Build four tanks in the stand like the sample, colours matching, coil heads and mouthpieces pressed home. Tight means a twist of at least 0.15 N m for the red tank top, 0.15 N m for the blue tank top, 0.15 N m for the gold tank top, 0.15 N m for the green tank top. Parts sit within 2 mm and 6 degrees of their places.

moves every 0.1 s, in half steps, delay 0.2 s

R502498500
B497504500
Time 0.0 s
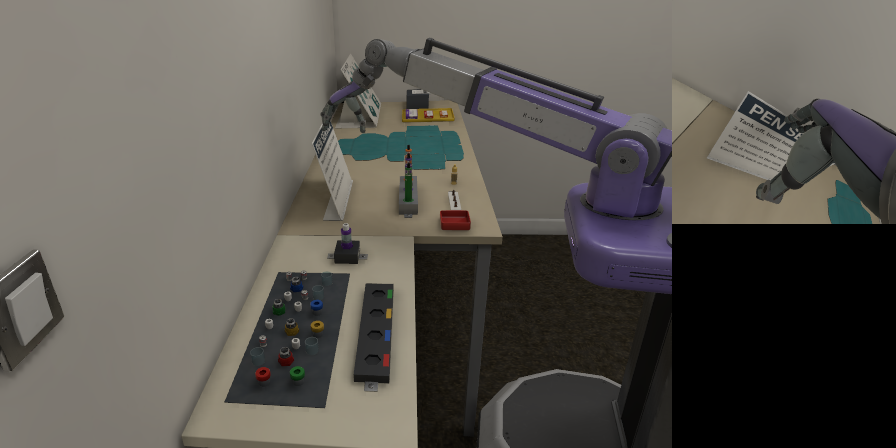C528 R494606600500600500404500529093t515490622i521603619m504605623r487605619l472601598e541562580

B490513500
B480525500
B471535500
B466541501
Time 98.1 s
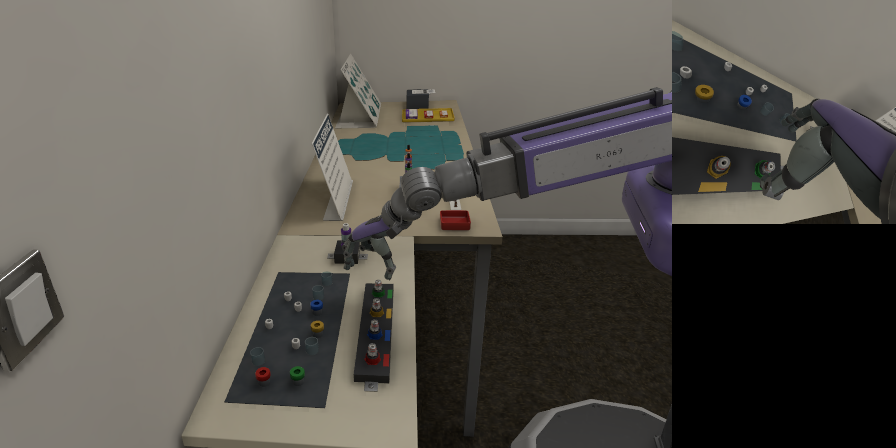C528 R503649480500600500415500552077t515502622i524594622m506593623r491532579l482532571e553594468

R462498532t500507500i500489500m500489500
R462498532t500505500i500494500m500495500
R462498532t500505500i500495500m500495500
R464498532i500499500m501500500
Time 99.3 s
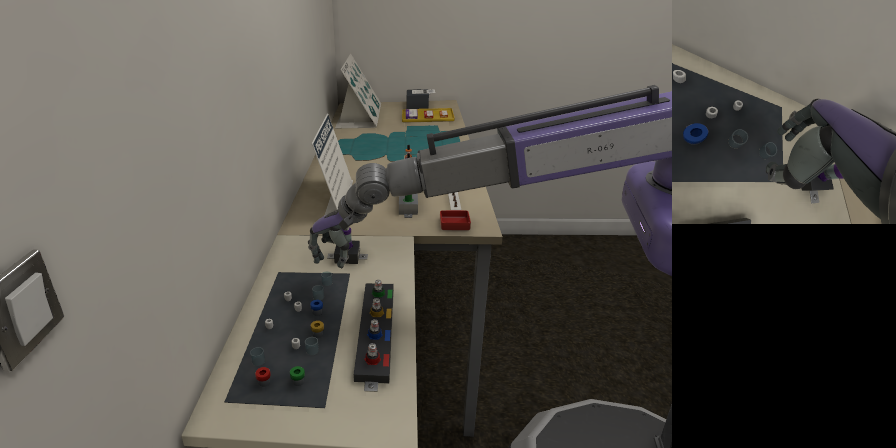C528 R481655497500600500415500552039t515520622i524574623m506573622r491531578l482532570e530600483

hold
Rr500500499
hold
hold
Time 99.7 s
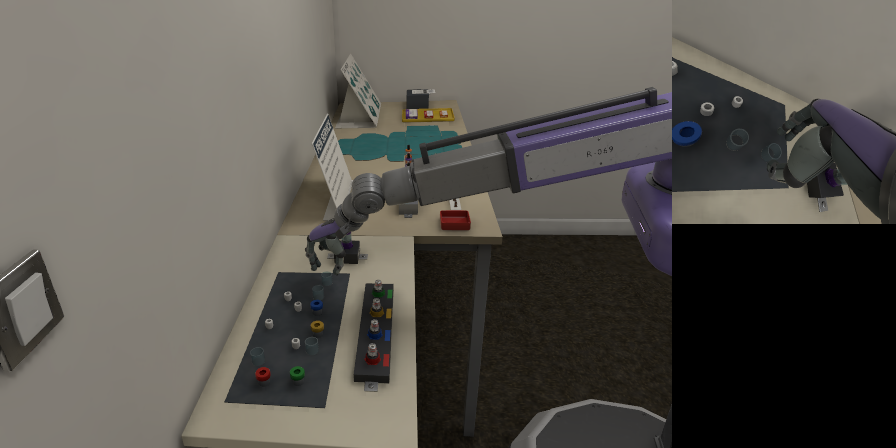C528 R480658498500600500415500552040t515520622i524575623m506575622r491531579l481532571e530602484

R502506502t500504500i500497500m500498500
R502516502t500505500i500495500m500496500
R502524502t500505500
R502522500t500504500i500495500m500496500
R502516500498502500500t500504500i500495500m500496500
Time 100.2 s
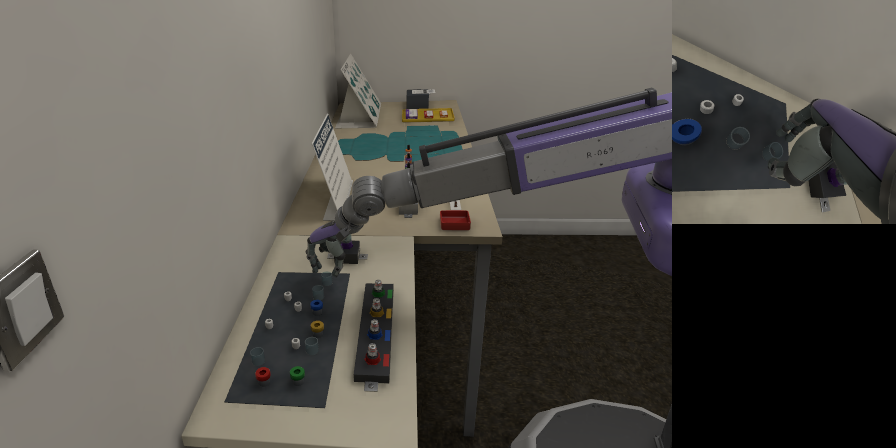C528 R480661498500600500415500552032t515524622i524570623m506572622r491531578l481532571e530605484

R502510500t500504500i500495500m500496500
R502504502500500500500t500504500i500495500m500496501
Rt500504500i500495500m500496501
Rt500504500i500495499m500496500
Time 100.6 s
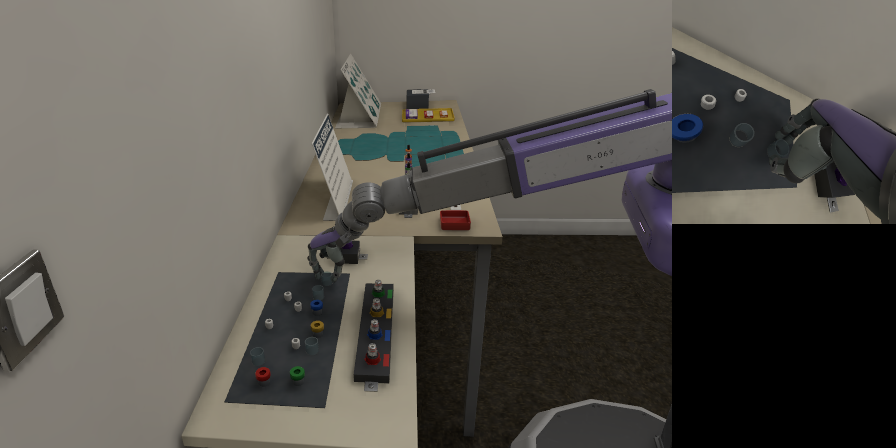C528 R480664498500600500415500553023t515528622i524565623m506567622r491531578l481532571e529607484

R502498500t500499500i499500500
Rt500506498i499498500r500500499l501500499
Rt501512496i499495499m500495498r500499496l502500497
Rt501514496i499493499l502499496
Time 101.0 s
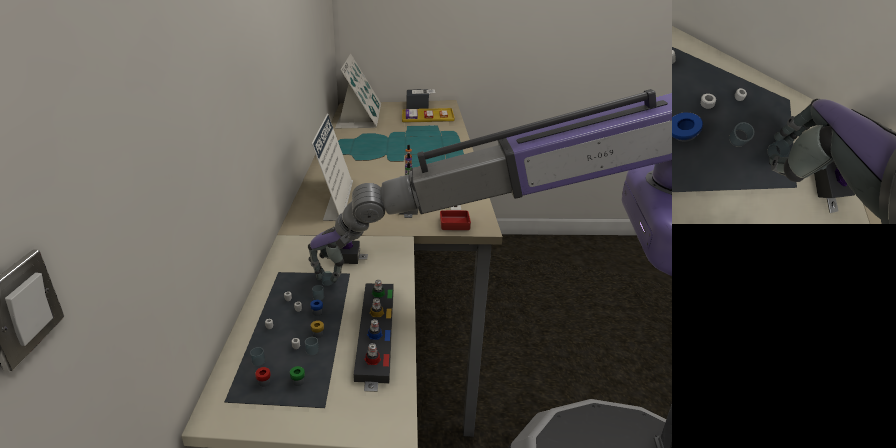C528 R480664498500600500415500553021t515528623i524564623m506565623r491531578l481532571e529607484

Rt501510497i500495499r500499496l502499496
Rr500499496l502499496
R502492500r500499496l502500496
R504484498r500499496l501499496
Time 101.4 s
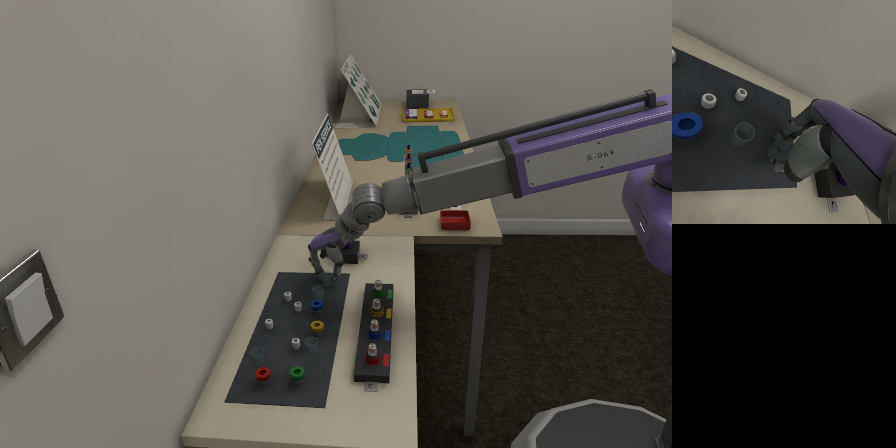C528 R480664498500600500415500553019t515530622i524563623m506565623r491530574l483531565e529607484

R515466494r500499496l501499496
R528448485r500499496l500500497
R547438473r500499496
R565442461r500499496l500501498
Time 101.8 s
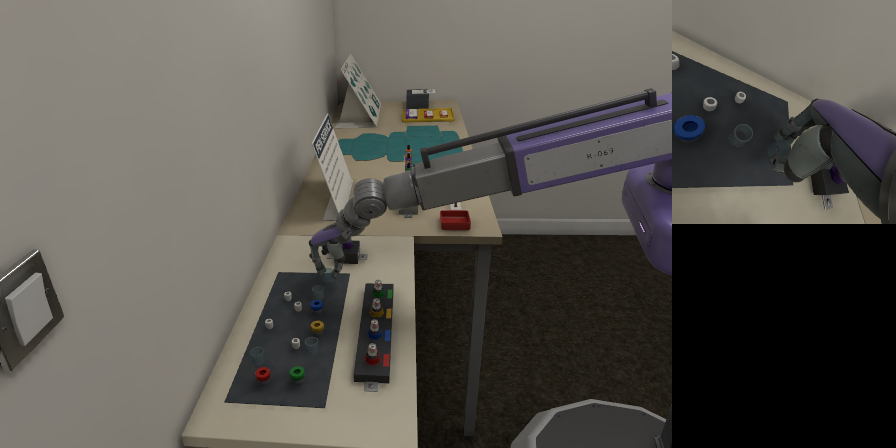C528 R482658497500600500415500553019t515530622i524562623m506565623r491529570l484530560e532602482

R580456451t501511497i499495499m500494498r500500496
R587476445t501513496i499494499l500501498
R584490449m499493497r500500497
R573496456t502514495r500500497
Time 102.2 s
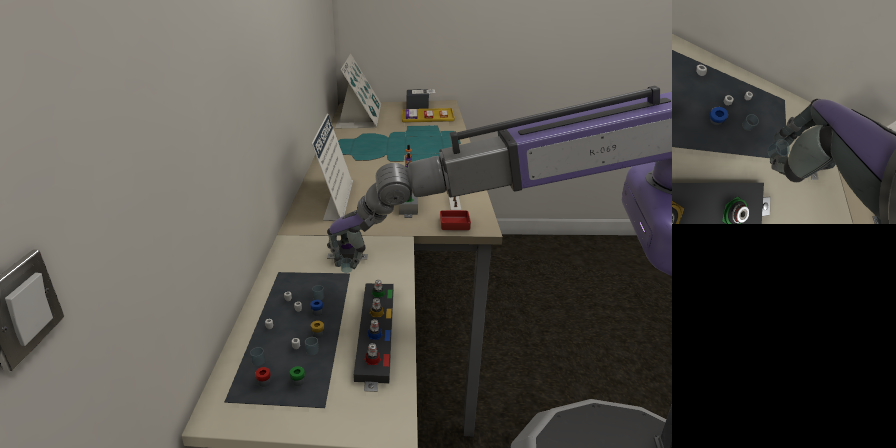C528 R496650487500600500415499553018t515530622i524562623m507565623r492528566l483531557e547594474

R556498466
R539500478
R521500488
hold
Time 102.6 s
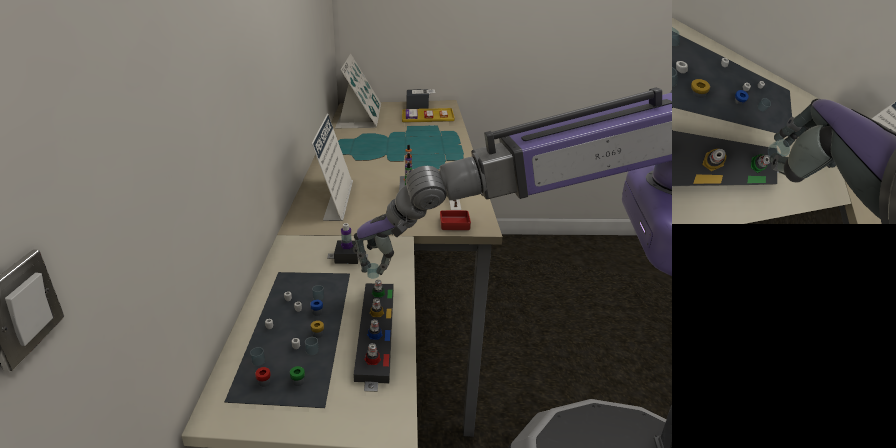C528 R508649480500600500415499553018t516530622i524562623m506564623r492528565l483531556e558594468

hold
hold
R502498500
hold
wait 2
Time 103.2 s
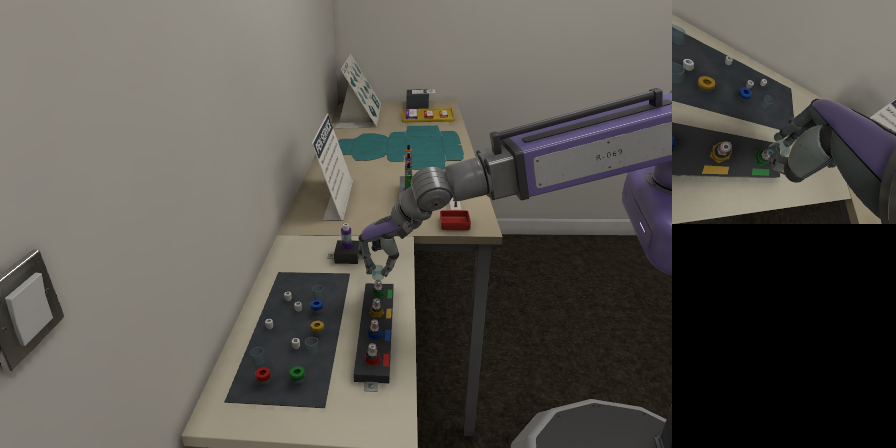C528 R509649479500600500415500553018t516530622i524562623m506564623r492528565l483531556e559594468

R502512502498500502500
R502524502497500506500
R500530502t500513496i498494499r500501498
R500524500
R502518500
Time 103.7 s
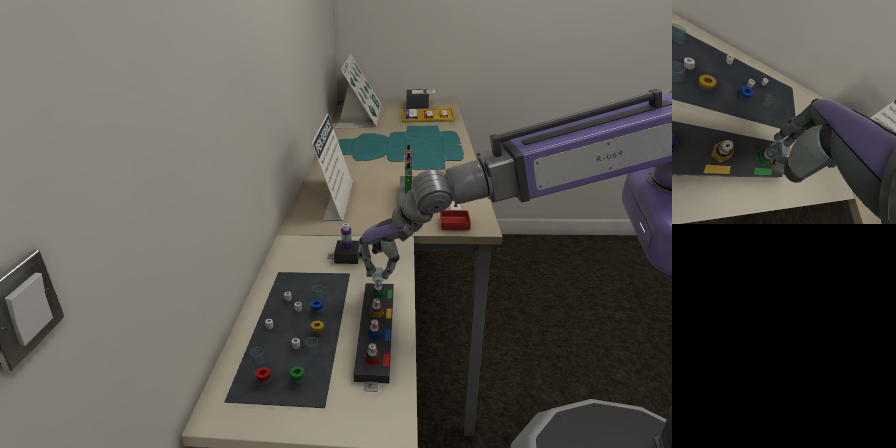C528 R509652479498600499415499553018t516530622i524562623m506564623r492528565l483531556e560597468

R502514500
R502510502
R502508502
R502504502
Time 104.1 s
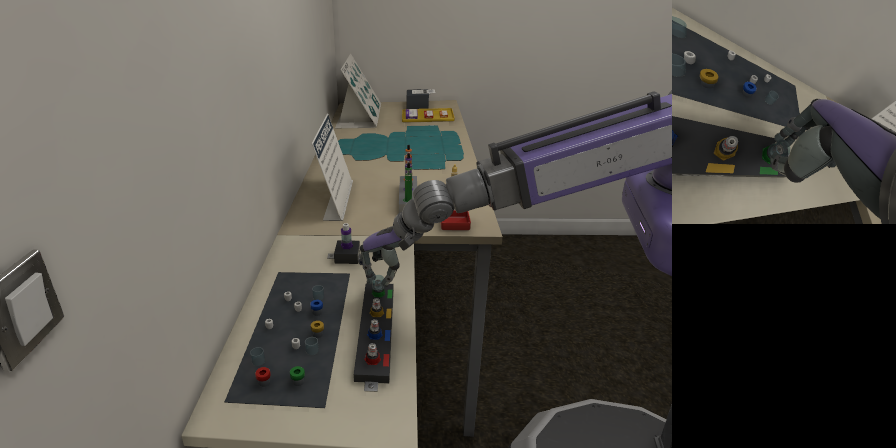C528 R509656479497600499415498553018t515530622i523562623m505564623r492529564l483531556e560599468

hold
hold
Rt501510497i499495499m500496499
R502496502t500503499i500498500m500498500r500500499
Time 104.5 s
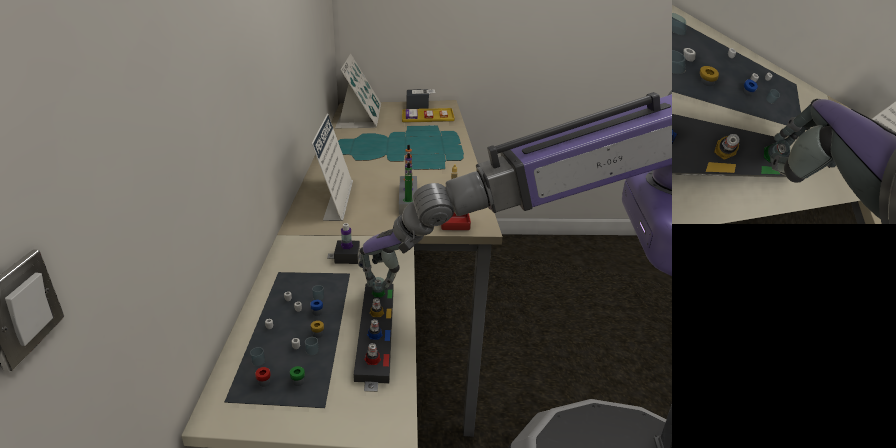C528 R509657479498600499415498553018t515530622i523562623m505564623r492529564l483531556e560600468

Rt500499500i500501500m500501500r500500501
Rr499500500
Ri500501500m500501499r500500499
Rt500499500i500501500m500501500r500500499
R502490500t500497500i500504500m500503500r501500500
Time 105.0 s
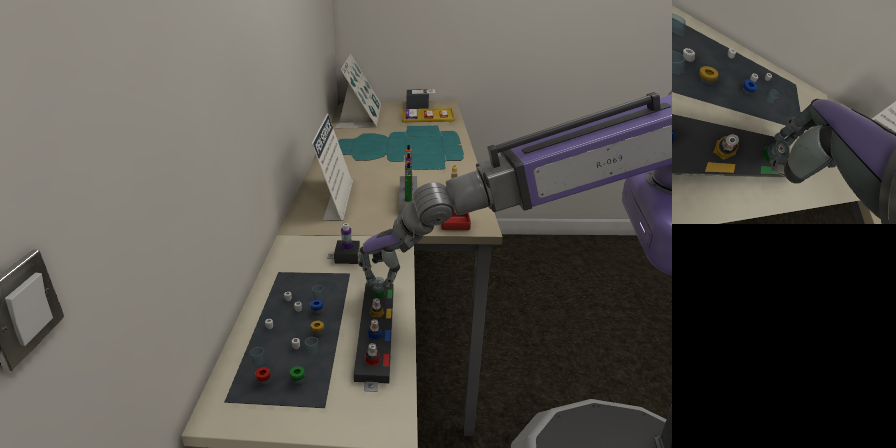C528 R509657479498600499415498553021t515528622i523563623m505566623r492529565l483531556e560600468

R500478500t500493500i500510500m500506500r500500503l500500502
R490466503t500492500i500511500m500509500r499501506l500499506
R477460505t501495500m501506500r499501505l499500510
R453470509i500503500l499501510
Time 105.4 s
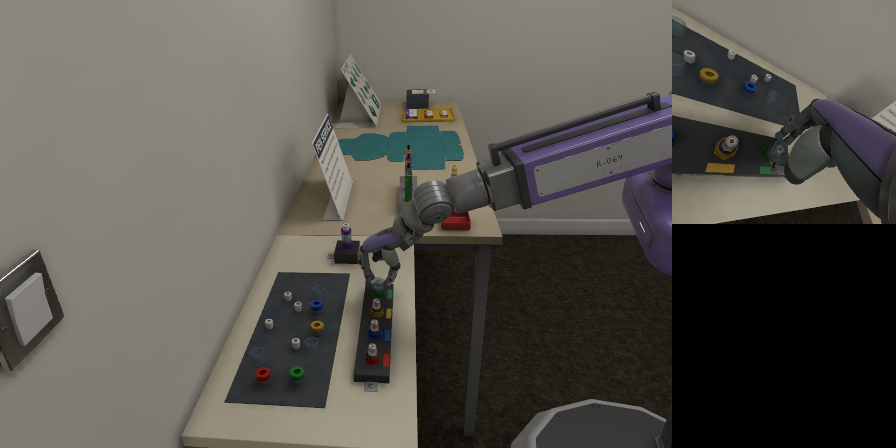C528 R509655479498600499415498553028t514525622i523568623m506569623r492529565l483531557e560599468

R430484510500500498500r500502505l500501507
R404496513r500502505l500501506
R394502516500498498500r500501503l501501504
R396518516r500500502
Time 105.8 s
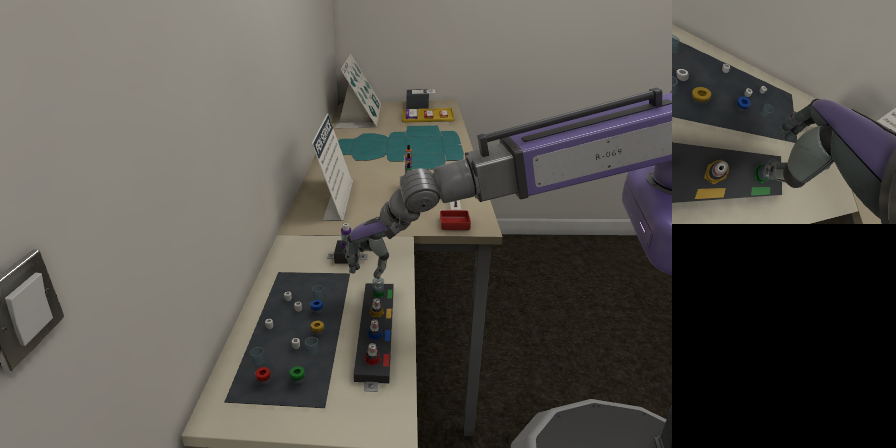C528 R498650480499600499415499553040t515520622i523575623m506575623r492530574l482531567e546595469

R412534514502500500500r500500502
R438538511502500500500
R463530508
R485516504
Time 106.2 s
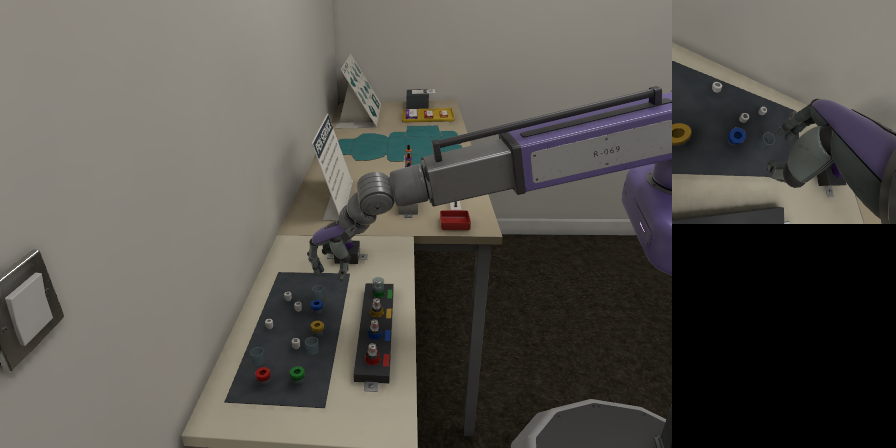C528 R478654483500600500415500552040t515520622i523575623m506575623r492531578l482532570e528600472

hold
hold
hold
R502498502
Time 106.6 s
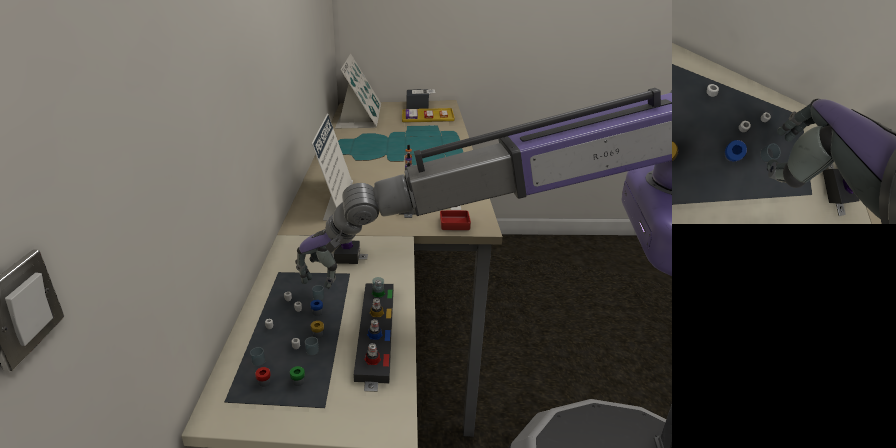C528 R475658484500600500414500552040t515520622i523575623m506575623r492531578l482532570e525602472

hold
hold
R502508500t500504500i500495500m500497500
R502520500t500505500i500494500m500495500
R502526502t500505500i500493500m500495500
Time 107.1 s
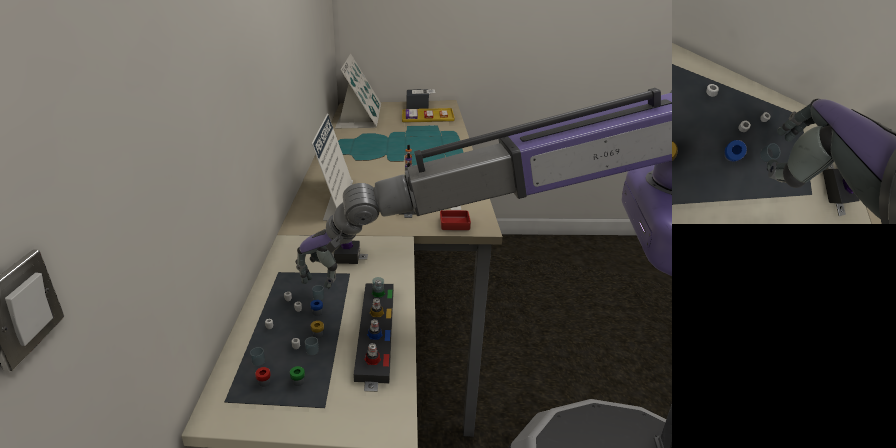C528 R475658484500600500414500552039t515520622i523575623m506575623r492531578l482532570e526602472

R502522502t500504500i500493500m500495500
R502516502t500504500i500493500m500495500
R502512500t500504500i500493499m500495500
Rt499504500i500493499m500495500
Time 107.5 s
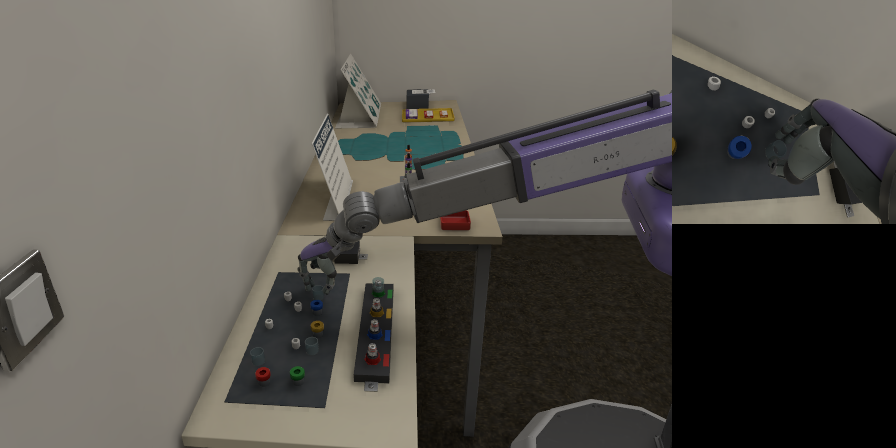C528 R475663484500600500414500552025t516526622i524565623m506567623r492531578l482532570e525606472

Rt499500500i500499500m500495500
Rt500502499m500499500
Rt501509498i499499500m500498499r500499498l501500499
Rt502512496i499496499m500497498r500499496l501499496
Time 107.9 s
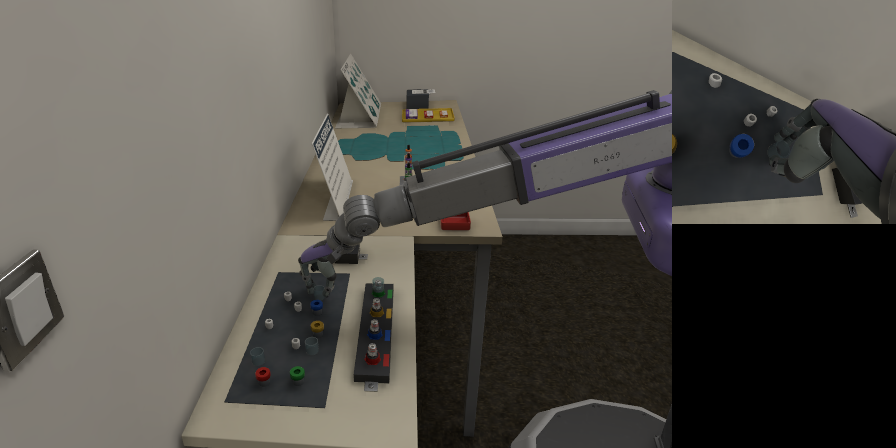C528 R475664484500600500414500552021t515527622i524562623m506564623r492531578l482532570e525607472

Rt501507498i500498499m500498498l502499496
Ri500497499m500496498r500499496l502499496
Rt501507498i499495499m499495498r500499496l502500496
Rt501508498r500499496l501499496
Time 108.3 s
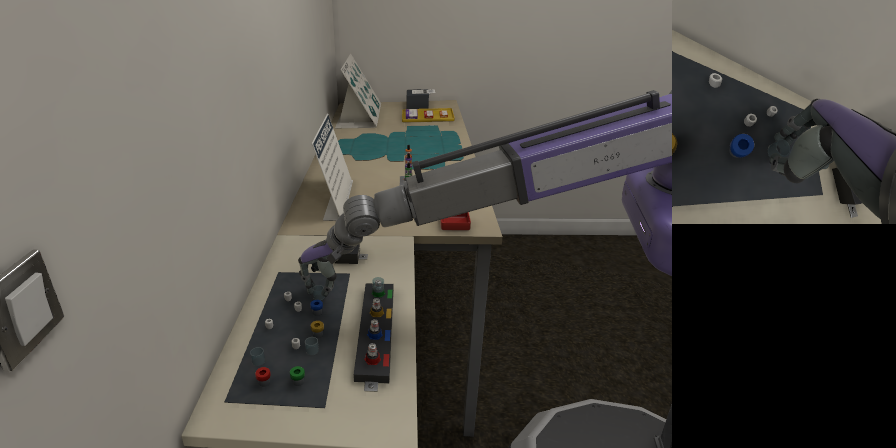C528 R475664484500600500414500552019t515529621i524563623m507565623r492530575l483531567e525607472

R504492500r500499496l501499496
R506484499r500499496l501499496
R515466494t500508498r500499496
R530446483r500499496
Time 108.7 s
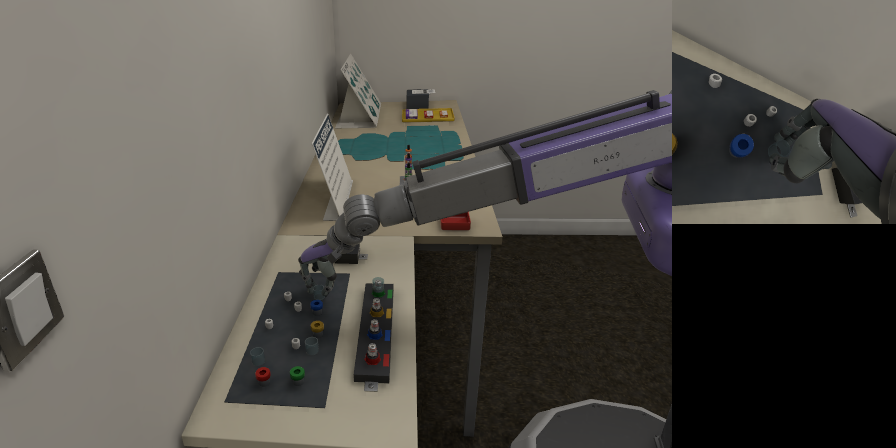C528 R475663484500600500415500552019t516529622i523562623m506564622r492529570l484530561e526606472

R550438467r500499496l500501499
R570442453
R585458443t501510497m500495498r500500497l500501499
R595474438t501511497i499494499m500494498l500501499
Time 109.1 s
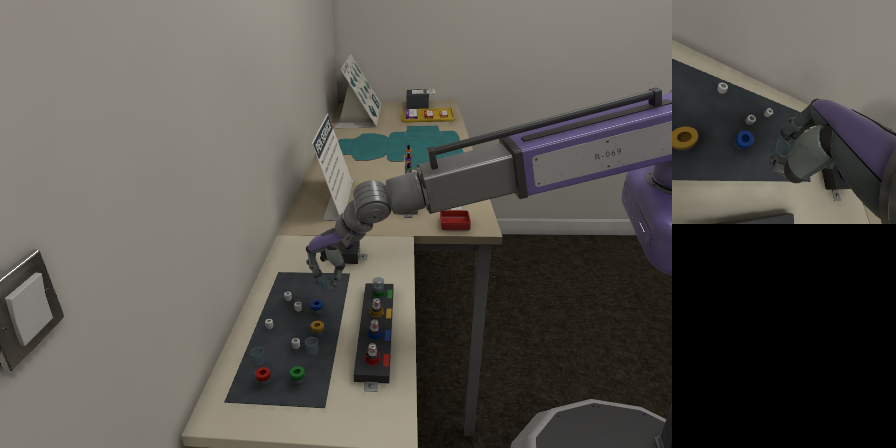C528 R482654479500600500415500552019t515529622i523562623m506564622r492528567l484530558e531599469

R591488440t501512496
R580496447r499501498
R563500459t501513496i499493498m500493498
R543500473r500501498
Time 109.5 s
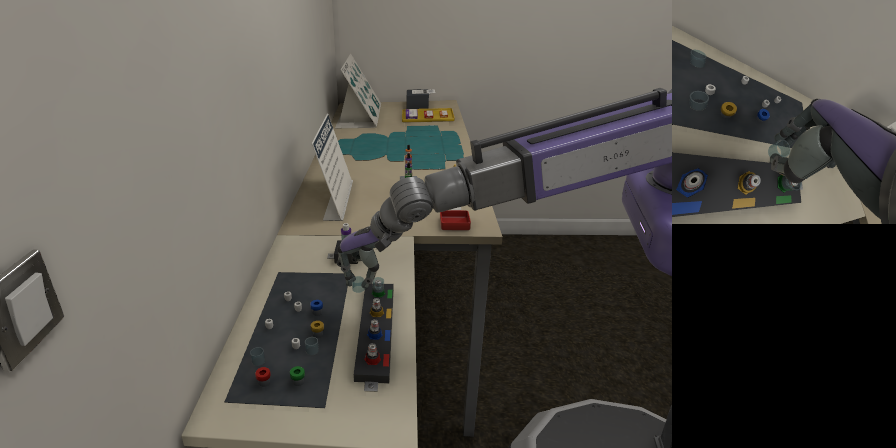C528 R499649467499600500415499552018t515529622i523561623m506564622r492528565l483531557e548594459

R524500487
hold
R504498500
hold
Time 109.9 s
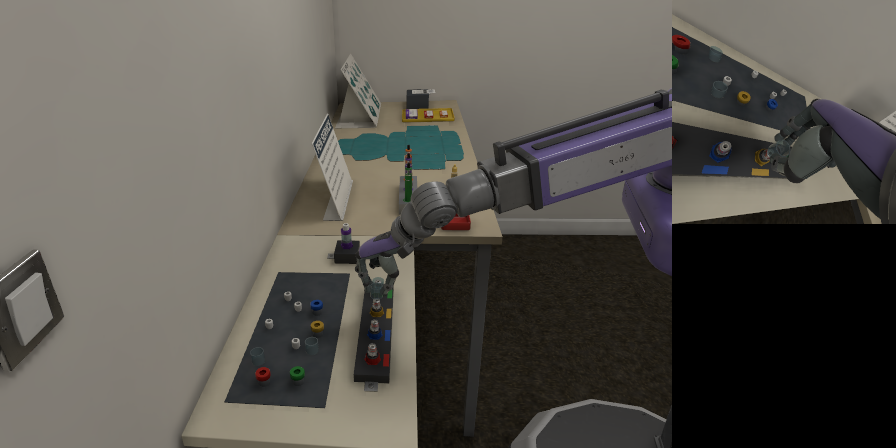C528 R507649462499600500415499552018t515529622i523561622m506564623r492529564l483531556e557594454

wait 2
R498512500
R496526500502500500500
R498528500
R500522502
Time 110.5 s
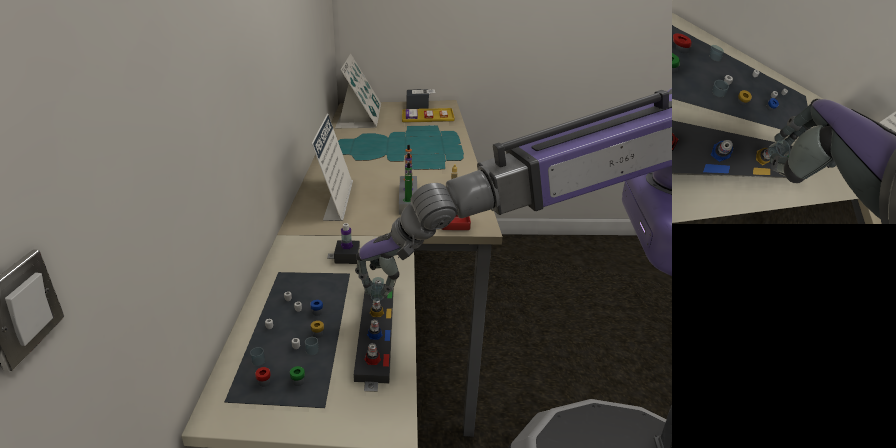C528 R506652461500600500415500552018t515529622i523561622m506564623r492529564l483531556e556596453

R502518502
R502514502
R502510500
R502508500
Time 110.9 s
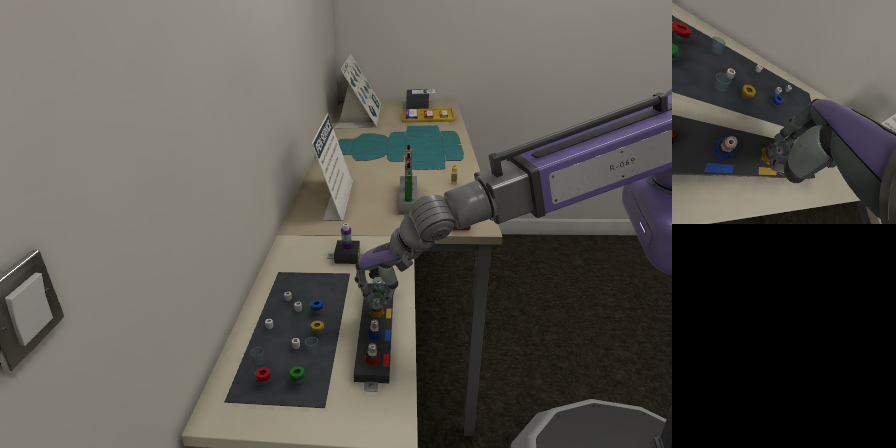C528 R506656461500600501415499552018t515529622i523561622m506564623r492529564l483531556e556599453

hold
Rt500513496
hold
hold
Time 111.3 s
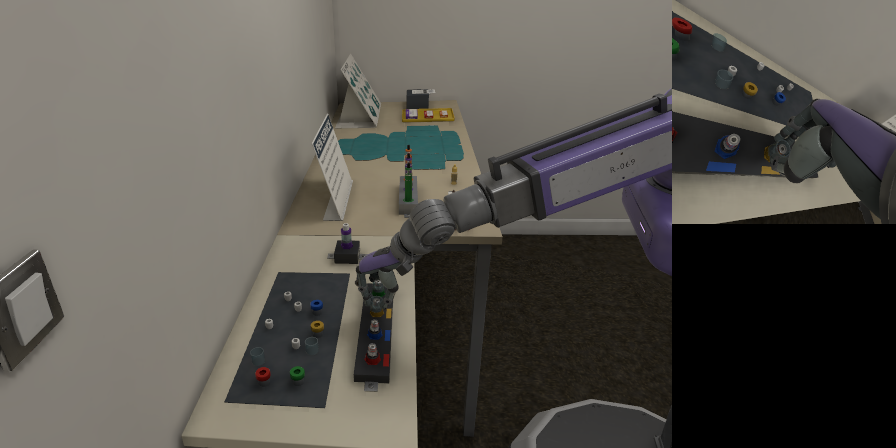C528 R506657461500600501414499552018t515529622i523561622m506564623r492529564l483531556e556600453

R502498502t500506499i500497500m500496499
R502496502t501500500i500501500m500499500r500500499
Rt501500500m500501500r500500499
Rt501500500i500501500r499500500
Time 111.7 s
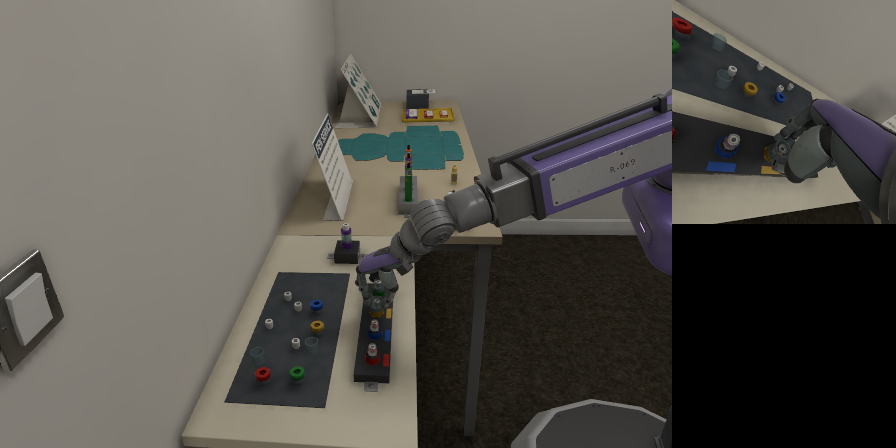C528 R506657461500600501414499552020t515528622i524562623m506564623r492529564l483531556e556600453

Rt500499500m500501500r499500500
Ri500501500m500501500r500500499
R502490502t500495499i500506499m500506499r500500501l500500501
R500480502t500492500i500511500m500509500r500500505l500500502
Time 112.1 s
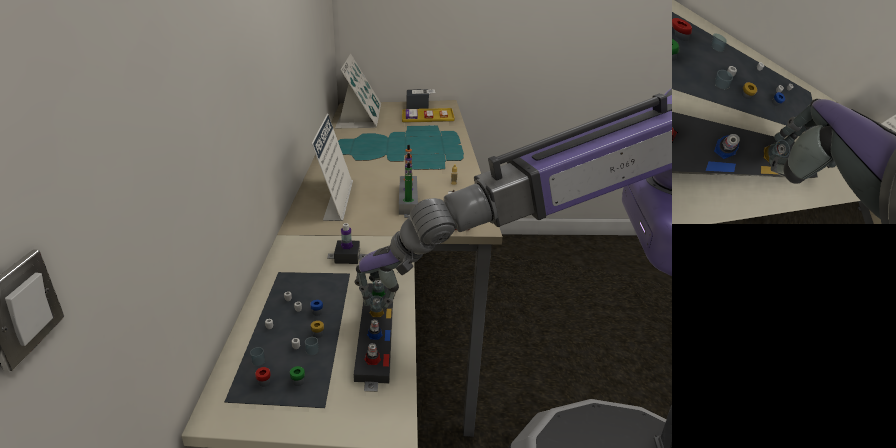C528 R506657461500600501415499552022t515527622i524563623m506566623r492529565l483531557e556600453

R490472497t500494500r499501510l499501507
R477474489l500500507
R452482477i500503500r499502507l500500510
R429492466r500502504l500501508
